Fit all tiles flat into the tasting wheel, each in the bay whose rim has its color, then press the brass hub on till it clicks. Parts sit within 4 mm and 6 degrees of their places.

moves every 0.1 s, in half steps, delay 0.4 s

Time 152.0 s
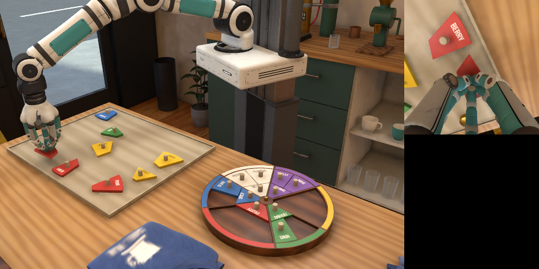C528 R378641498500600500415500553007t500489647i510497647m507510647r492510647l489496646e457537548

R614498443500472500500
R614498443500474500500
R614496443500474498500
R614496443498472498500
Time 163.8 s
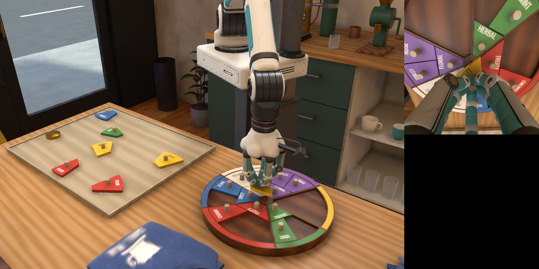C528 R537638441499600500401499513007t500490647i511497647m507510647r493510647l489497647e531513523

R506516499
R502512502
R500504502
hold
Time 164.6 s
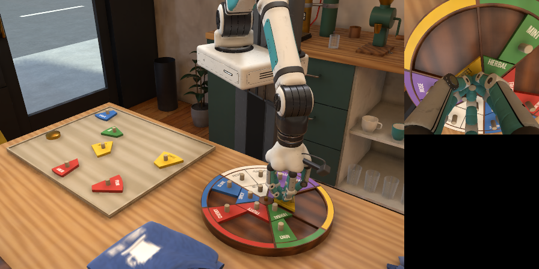C528 R549645436500600500403500525007t500490647i511497647m507510647r493510647l489497647e538521518

R502510502
R499508504
R495506503
R493504503
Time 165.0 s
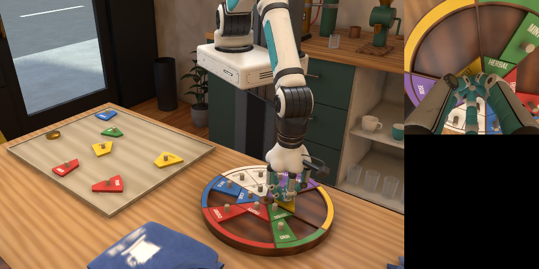C528 R549646436500600501404500528007t500490647i511497647m507510647r493510647l489497647e538522518

R495502503
hold
hold
Rt500507496i490504494m494491494r507491494l509503495
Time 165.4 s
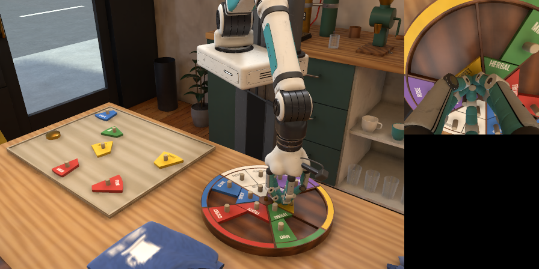C528 R549648436500600501404500528007t500490647i511497647m507510647r493510647l489497647e538523517

Rt500499500i499500500m500499500r500499500l501500500
Ri501500500m500501500r500501500l499500500
Rm500501500r500501500
Rt500500499i500500499m501501499r500501499l499500499
Rt500499499i501500499r499501499
Rt500495499i505499499m503504499r497504499l496499499
Rt500494499i505498499l495498499
Rt500496500m502502500r499502500l496498500
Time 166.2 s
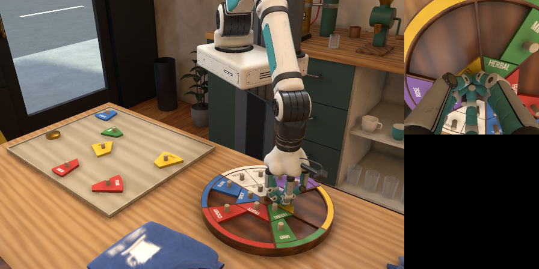C528 R548648436500600500404500528011t500487648i513496648m508512648r492511648l487497647e538523517

R500498502t500499500i501499500m500499500l499499500
R500492502t500501500i499500500r501499500l501500501
R500482502t500504498i494502497m496495497r504495497l505501498
R497472504t500501500i499500500m499500500r500499500l501500500
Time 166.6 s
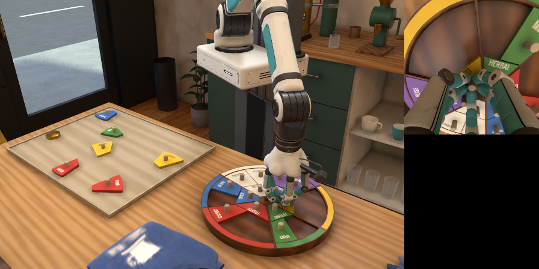C528 R548648436500600501404500528019t500483647i516495647m511515646r490514647l484495646e538523517

R495464507
R485462516t500495501i505498501m503505501r496505501l495498501
R469468532
R450476551
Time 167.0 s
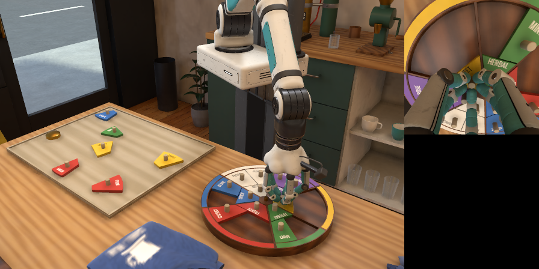C528 R548646436500600500404500528014t500484646i515495645m509512645r491512646l485495646e538522517

R432484570
R420490583l499500500
R413494588
R411496589
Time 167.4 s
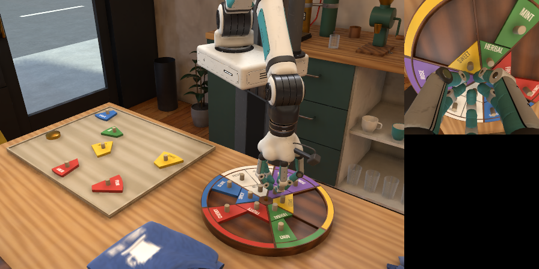C528 R543639441500600500404500528023t500480647i518494646m511516646r488515646l482494646e536516521

R413498590
R413498590
R411498591
R411498591
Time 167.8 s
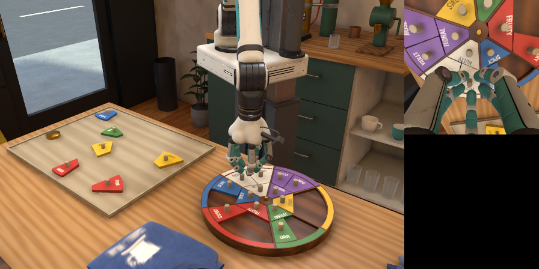C528 R526638459500600500404500528025t500480647i519494646m512517646r488517646l481494646e528504531

R413498590
R413498590
R411498591
R411498591
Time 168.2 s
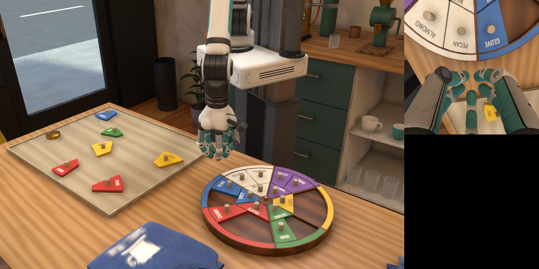C528 R506638478500600500404500528025t500480647i519494646m512517646r488517646l481494646e519497541

R413498592
R413498590
R411498589
R411498591
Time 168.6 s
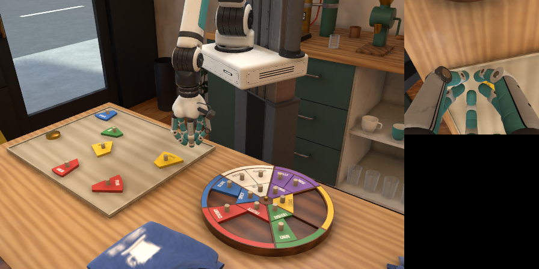C528 R487638498501600500404501528025t500480647i519494646m512517646r488517646l481494646e511492550

R411498591
R411498589
R411498589
R411498591
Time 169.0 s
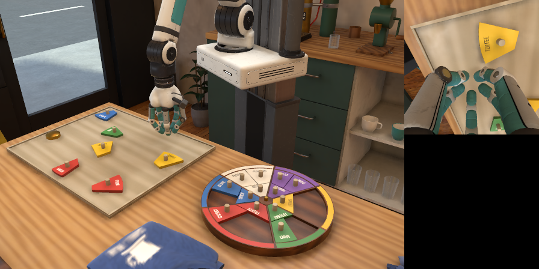C528 R468638517501600500404501528025t500480647i519494646m512517646r488517646l481494646e503489559

R409498591
R409500591
R411500591
R411500589
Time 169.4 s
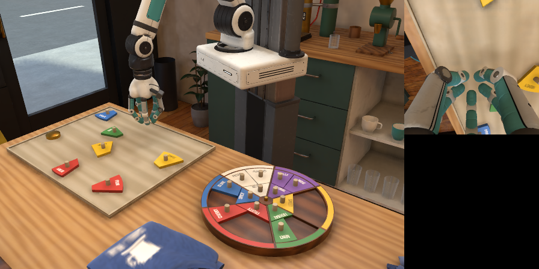C528 R448637537501600500404501528025t500480647i519494646m512517646r488517646l481494646e495489568

R411502589
R411506589
R414508586
R425510575
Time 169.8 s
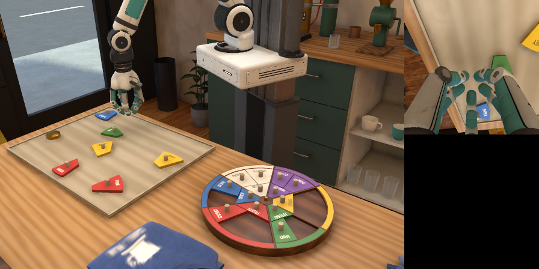C528 R429638556500600500404500528025t500480647i519494646m512517646r488517646l481494646e486492576

R440512559
R462512539
R480508521
R493504509
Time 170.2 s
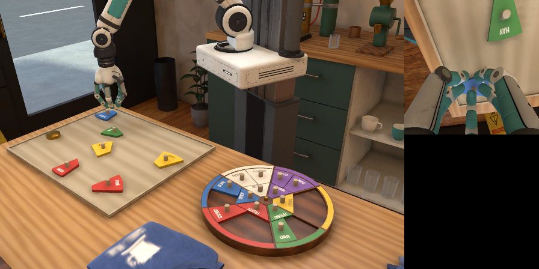C528 R410639575500600500404500528025t500480647i519494646m512517646r488517646l481494646e475497584

hold
hold
hold
hold
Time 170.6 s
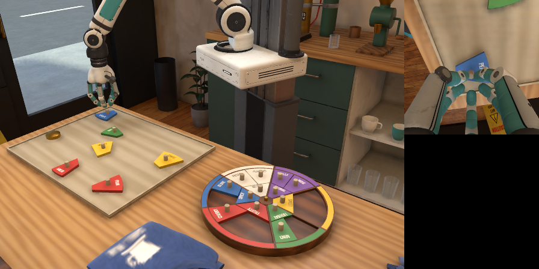C528 R403642583500600500404500528025t500480647i519494646m512517646r488517646l481494646e469501588

hold
R502498498
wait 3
R504506503498500500500
R506516503
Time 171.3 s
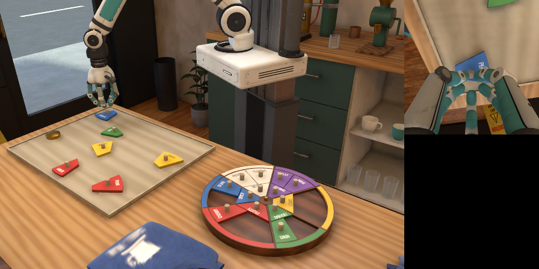C528 R403642582500600501404500528025t500480647i519494646m512517646r488517646l481494646e469502588

R504524503
R504528503
R504526503
R502518502
R502510500
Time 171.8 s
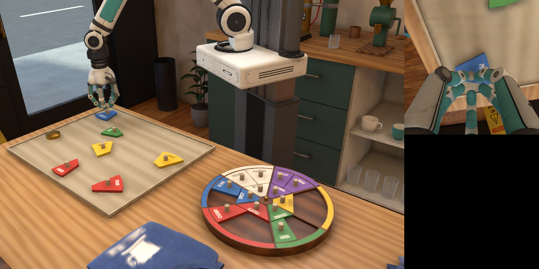C528 R403644582500600500404500528025t500480647i519494646m512517646r488517646l481494646e468502588

R502506500t500502500i499500500m500499500r501499500l501501500
Rt500505500i496501500m498496500r503496500l504502500
Rt500505500
Rt500505500i496502500m497496500r503496500l505501500
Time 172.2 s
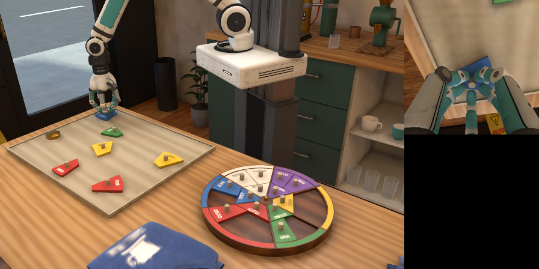C528 R404649583500600500404500528025t500480647i519494646m512517646r488517646l481494646e465505588

Rt500505500i496502500m497496500r503496500l505501500
Rt500505500i496502500r503496500l505501500
Rt500505500i496501500m497496500r503496500l505502500
Rt500500499i495501500m499500500r504495500l505502500
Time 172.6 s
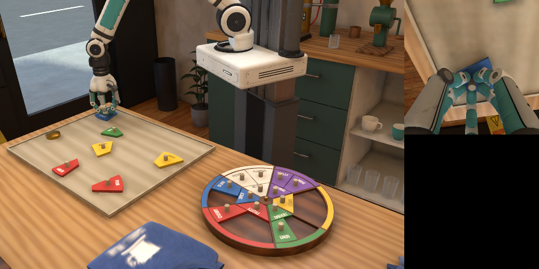C528 R404650583500600500404500528017t500484647i516494646m510514646r490514647l484495647e464506588

Rt500502499i499500499m499499499r502498499l502501499
Rt500507496i492502495m495493495r505493494l508502495
Rt500512494i486505491m491487491r509487490l514504490
Rt500515492i482506488m488484488r512483487l519506487
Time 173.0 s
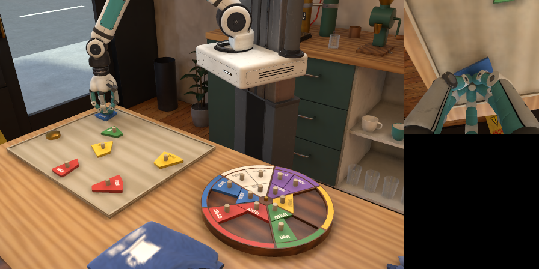C528 R404650583500600500404500528011t500488648i513496647m508511647r492511647l488496647e464506588

R500496500
R500484500r511484488l517505489
R502472500t500513492
R506460499
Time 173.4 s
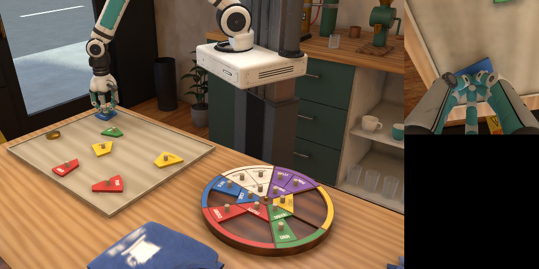C528 R404650583500600500404500528008t500489647i512496646m508511646r493510647l489496647e464506588

R509456491500502500500
R520460473500506500500
R535468455500510500500
R551478433500512500500
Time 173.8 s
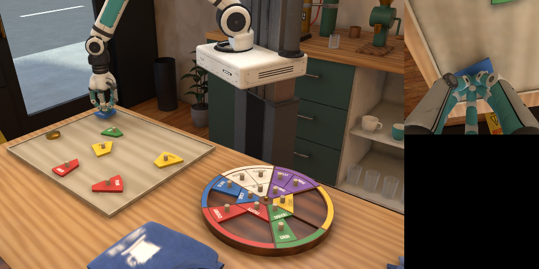C528 R403647583500600500404500528007t500489647i512497646m508510646r493510647l490497646e466504588

R564486417500516500500
R573492408500520500500
R576496405500520500500
R576498403498520500500
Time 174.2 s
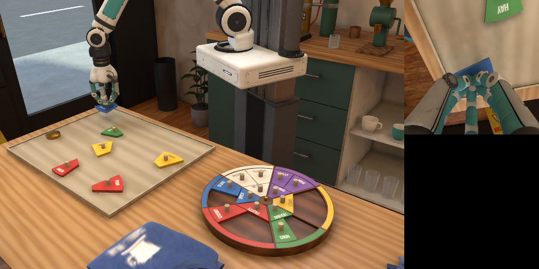C528 R408639577500600500405500532007t500490647i512497646m507510646r493510647l490497646e473498586

R576500403498520498500
R576498403498520498500m490484488r512484487
R576498403500520500500
R576498403498520500500
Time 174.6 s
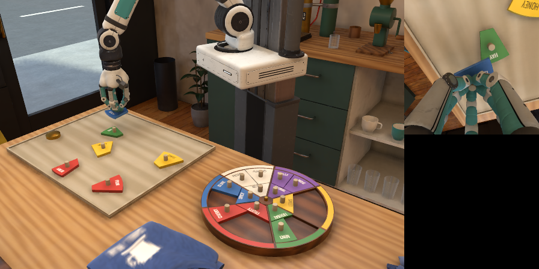C528 R422637557499600501410499544007t500490647i512497646m507510646r493510647l490497646e481494577

R576500403498520500500
R576498405498520500500
R576498405498520498500
R576498405498520498500
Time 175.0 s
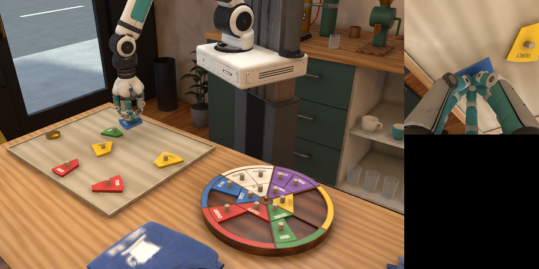C528 R439637535499600501418499557007t500489647i512496646m508510646r493509647l490497646e489492567

R574498402498520500500
R576498403498520500500
R576498403498520500500
R576500403498520498500
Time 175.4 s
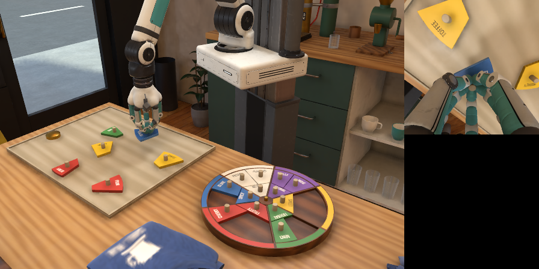C528 R455637514499600501428499569007t500489647i512496646m508510646r493509647l490497646e496493558

R576498403498520498500
R574498404498520500500
R576498405498522500500
R576498405498520500500
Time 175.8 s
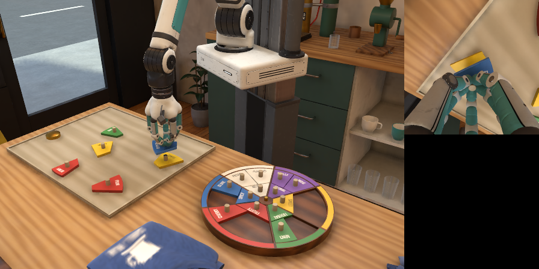C528 R472638492499600501439499579007t500489647i512496646m508510646r493509647l490497646e503495548

R576500405498520500500
R573504408498520500500
R568506415498518500500
R556510430498514498500
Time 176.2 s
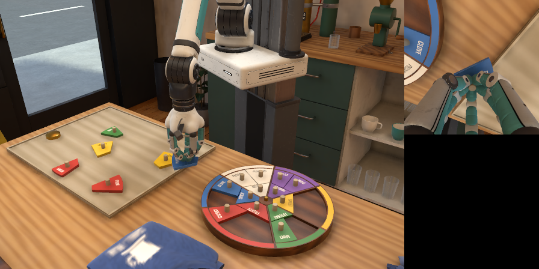C528 R488638470500600501453499588007t500489647i512496646m508510646r493509647l490497646e510501537

R543514448498510498500
R525518471498506500500
R512518490498504500500
R504514499
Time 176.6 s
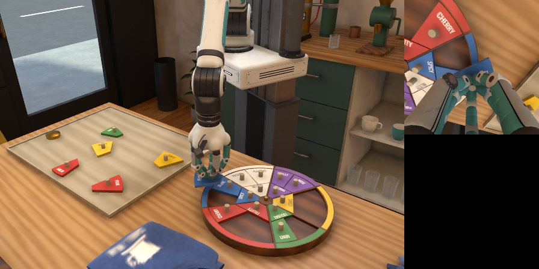C528 R504639450499600501466499594007t500489647i512496646m508510646r493509647l490497646e517510526

R502510500
hold
hold
hold
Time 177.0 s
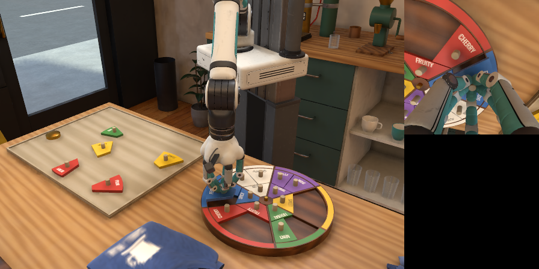C528 R510643442500600501471499596007t500489647i512496646m508510646r493509647l490497646e519516521

hold
hold
R499498504
hold
R499496504
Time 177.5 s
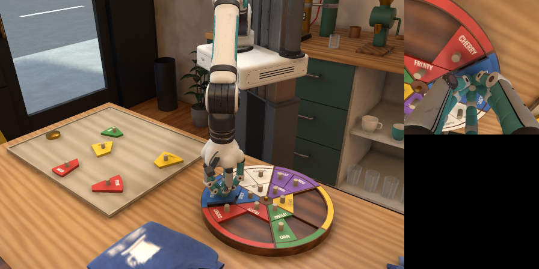C528 R510645441500600500471500596007t500489647i512496646m508510646r493509647l490497646e519517520

hold
Ri483506489m489485489r513485487l516505489
hold
R504500503501500504500
R508502503502500512500
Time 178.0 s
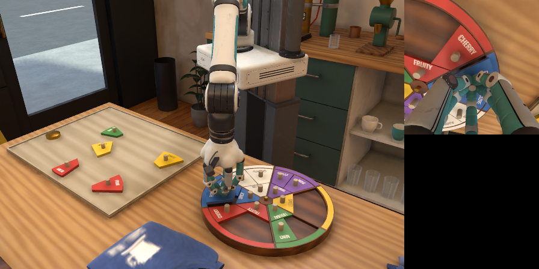C528 R510644442500600500471500596007t500489647i512496646m508510646r493509647l490497646e519517520

R510506504501498518500
R510506504501500518500
R508504501502500514500
R508502501
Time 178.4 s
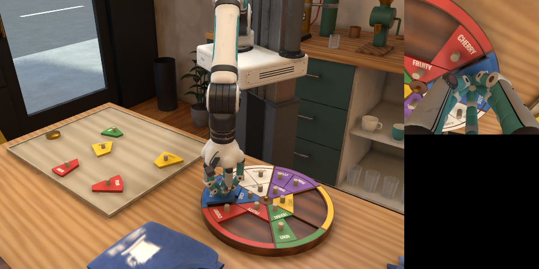C528 R510645442498600501471498596007t500489647i512497646m508510646r493510647l490497646e520517520

R506502501498500498500
R500504502498500488500
R493504503499500484500
R493504503499500484500
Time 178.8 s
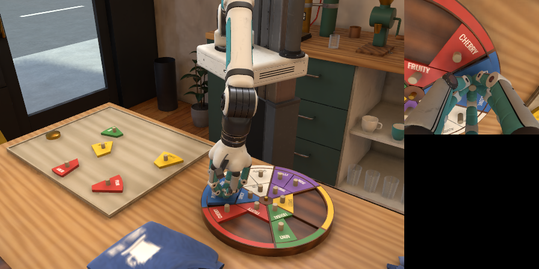C528 R512646442486599502471494596007t500489647i512497646m508510646r493510647l490497646e524519519

R495502503498500488500
R497500504497500491500
R499500504
hold
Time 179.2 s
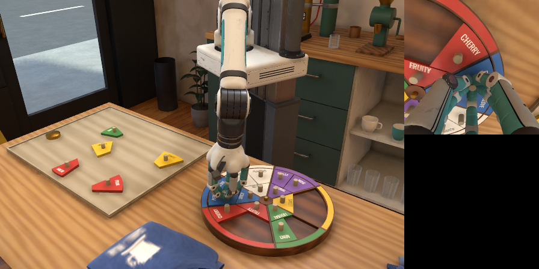C528 R512648441495600501471497596007t500490647i512497646m508510646r493510647l490497646e522519519

hold
Rt500507496i491503495m494492495r506491494l508502495
Rt500499500i499500500m500499500r500499500l501500500
Ri501500500m500501500r500501500l499500500
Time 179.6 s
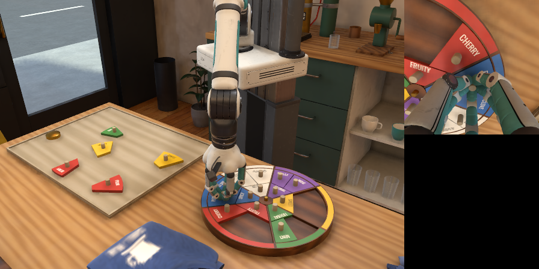C528 R511648442500600500471500596009t500489647i512496646m508511647r493510647l489497646e520519519

Rm500501500r500501500
Rt500500499i501500499m500501499l499500499
Rt500499499m501501499r499501499
Rt500497499i503499499m502502499r498503499l497499499
Rt500496500i503499500m502503500l497499500
Rt500497500m501502500r498503500l498499500
Ri501500501m500500501r499501501
R502490502i499500500m499499500
R502480502
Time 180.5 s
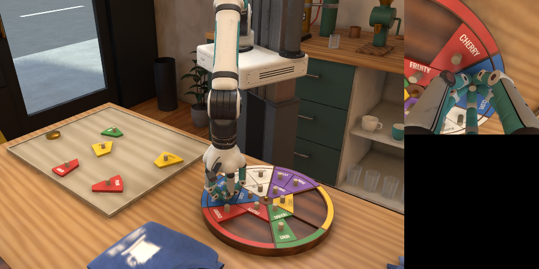C528 R511648442500600500471500596014t500486646i515496646m510513646r491512646l487496646e520519519

R499470504i499500500
R495462507l499500500
R485462520t500496500i504499500m502503500r498502499l495498500
R470468536
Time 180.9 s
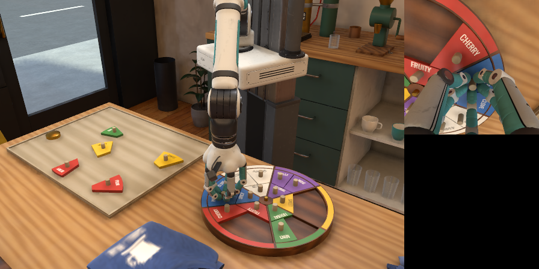C528 R511647442500600500471500596018t500484646i516495646m510514647r490514647l485495646e520519519

R451478555r498502500l496499501
R434484573502502500500
R424490585
R417494590500502500500
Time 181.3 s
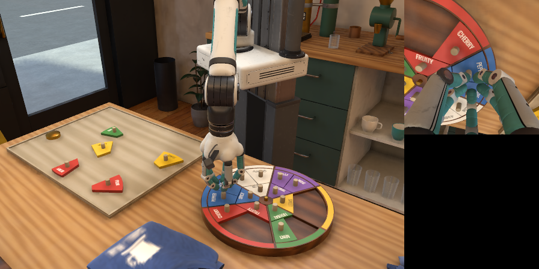C528 R509640444500600500471500596020t500482646i517495646m510514646r490515646l484495646e519514523

R416498594500502500500
R416498596
R416498596502502500500
R414498594
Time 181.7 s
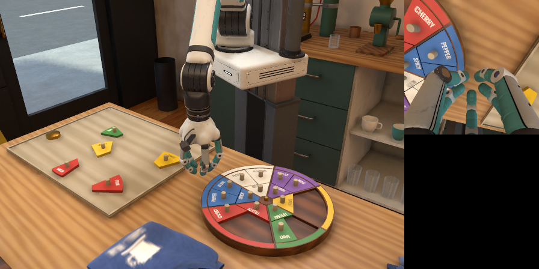C528 R494638460500600500472500596024t500480646i519494646m512516646r488516647l480494647e513506531

R414498594500502502500
R416498594500504502500
R416498594
R416498594
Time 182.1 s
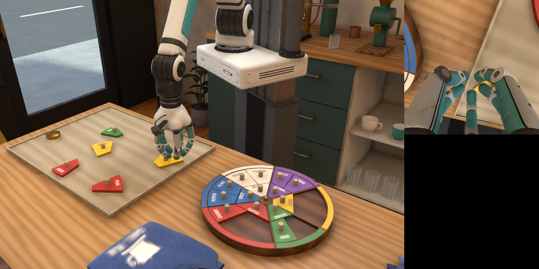C528 R475638480501600500474500596024t500480646i519494646m512516646r488516647l480494647e505499541

R416498594502502502500
R416498594
R416500594502502500500
R414502594
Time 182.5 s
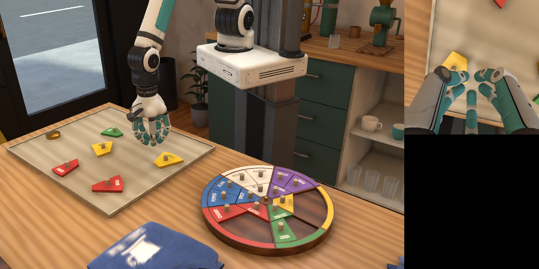C528 R457638501501600500475500597024t500480646i519494646m512516646r488516647l480494647e497496551

R417504592500502502500
R421508591500502502500
R431510578
R444512562502502500500
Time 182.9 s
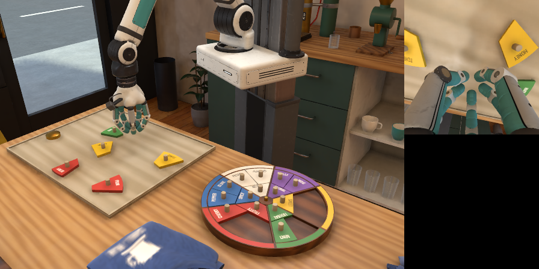C528 R438638521501600500477500597024t500480646i519494646m512516646r488516647l480494647e489495560

R465512543
R482508524
R495504509
hold
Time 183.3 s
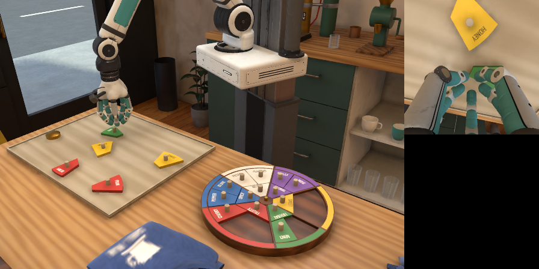C528 R422640539500600500478500597024t500480646i519494646m512516646r488516647l480494647e480498568

hold
hold
R500498502
R500500502
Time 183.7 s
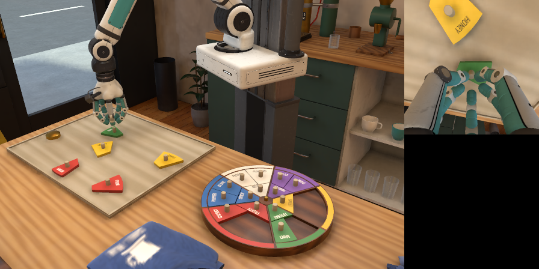C528 R418642543501600500478500598024t500480646i519494646m512516646r488516647l480494647e476500570

R502506502
R504514503498500502500
R504524503
R503528505
R502526502
R502518502
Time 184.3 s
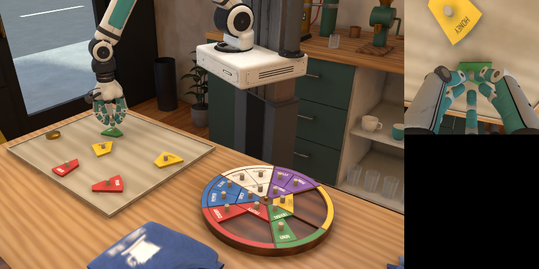C528 R418643543500600501478499598024t500480646i519494646m512516646r488516647l480494647e476500569

R502510502
R502506502t500501500i499500500m499499500r501498500l502500500
Rt500504500i496501500m497496500r503496500l505501500
Rr503496500
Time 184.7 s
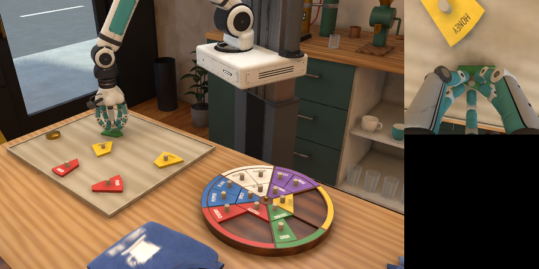C528 R418648543500600500478500598024t500480646i519494646m512516646r488516647l480494647e473503568

Rt500504500i496501500m497496500r504495499l505502499
Rt500504501i496501501m497496500r504495500l505502500
Rt500504501i496501501m497496500l505502500
Rt500504500i495501500m497496500r503496500l505501500
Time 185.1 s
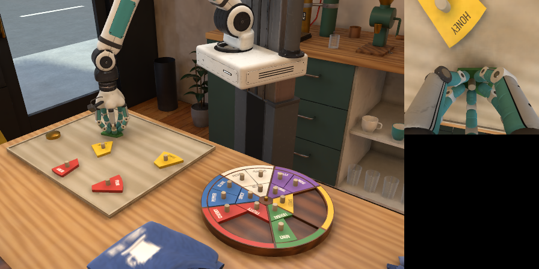C528 R419650543500600500478500598022t500481646i519494646m511516647r489515647l482494647e472504568

Ri494502499r501498499l506502499
Rt500504498i495502497m497496497r503495497l505502497
Rt500509495i488504492m493490492r508490492l511504492
Rt500513492i482506488m489485488r512484488l517506488
